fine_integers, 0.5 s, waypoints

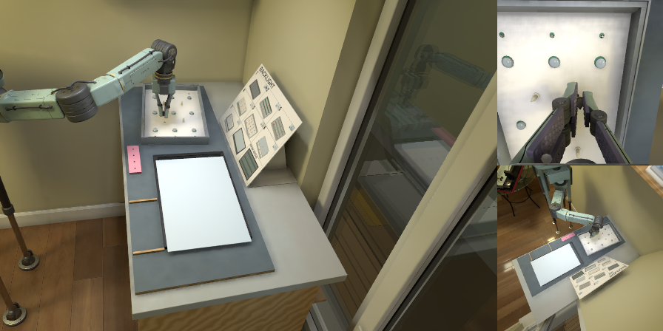R 788 79 83, -1 -1 -100, -100 2 1, 7. Base. Camera 739 -1239 913, 24 74 -63, 97 -20 13
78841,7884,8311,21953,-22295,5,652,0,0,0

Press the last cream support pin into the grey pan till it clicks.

79297,9137,7585,21892,-22455,60,0,12,-13,0
